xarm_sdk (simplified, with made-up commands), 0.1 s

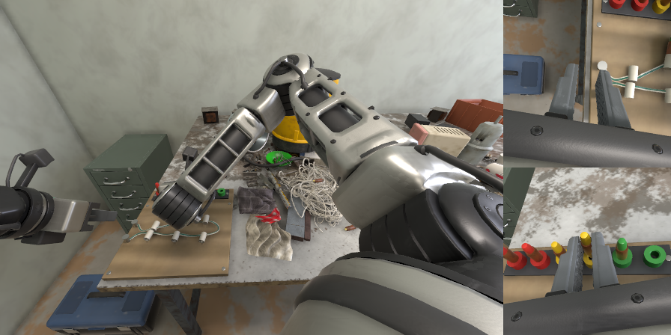R 488 -220 57, 73 -47 -49, -54 -84 0, 11. L 506 -17 78, 39 -48 -79, -78 -63 0, 20. Camera 102 -62 384, 58 -57 -58, -70 -71 0
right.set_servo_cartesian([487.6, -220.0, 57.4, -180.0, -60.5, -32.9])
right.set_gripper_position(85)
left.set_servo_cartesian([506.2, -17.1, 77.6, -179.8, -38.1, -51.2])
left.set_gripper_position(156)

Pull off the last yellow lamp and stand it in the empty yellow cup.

right.set_servo_cartesian([487.6, -219.9, 51.4, -180.0, -60.5, -32.9])
right.set_gripper_position(1)
